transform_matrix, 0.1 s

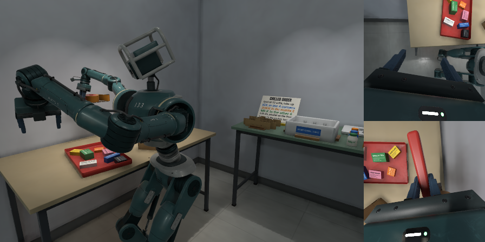R 177 -791 326, 29 3 -96, 28 -96 6, 22. L 477 36 359, -3 -59 -81, -100 5 0, 90. Base. Camera 513 896 552, -58 -78 -24, -80 59 0
right matrix: 0.916 0.276 0.290 0.177 0.281 -0.959 0.026 -0.791 0.286 0.058 -0.957 0.326; gripper: 0.022
left matrix: -0.042 -0.999 -0.031 0.477 -0.807 0.052 -0.588 0.036 0.589 0.001 -0.808 0.359; gripper: 0.090
base: 0.000 0.000 0.000

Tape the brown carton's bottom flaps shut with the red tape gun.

right matrix: 0.918 0.277 0.283 0.176 0.283 -0.959 0.020 -0.791 0.277 0.062 -0.959 0.328; gripper: 0.000
left matrix: -0.042 -0.999 -0.030 0.476 -0.807 0.052 -0.588 0.037 0.589 -0.001 -0.808 0.359
base: -0.025 0.000 -0.102
